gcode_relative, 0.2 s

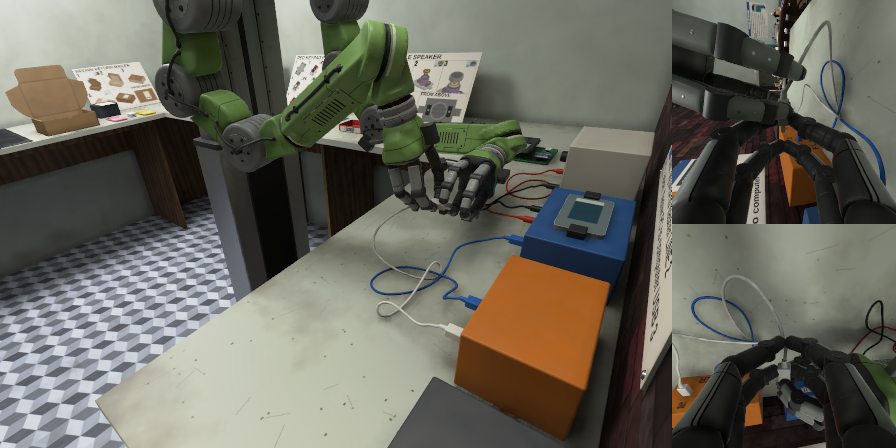R 477 -92 964, 26 16 -95, -8 99 14, 0, tips 19 -5 147, 18 9 147, -18 12 146, -18 -13 146. L 528 -84 964, 2 -98 -18, -1 18 -98, 5, tips 19 9 145, 18 -12 145, -18 -4 147, -18 5 147. Base. Camera 726 -621 1244, -57 66 -48, 78 63 -7

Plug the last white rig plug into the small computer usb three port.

T1 M100 (index) 0.0 -0.1 1.0
T2 G91 G1 X0.0 Y0.0 Z0.0 A0.0 B0.0 C0.0 S0.0
T2 M100 (thumb) 0.0 15.3 7.6
T2 M100 (index) 0.0 -22.2 11.6
T2 M100 (middle) 0.0 -24.6 14.6
T2 M100 (ring) 0.0 24.6 14.6
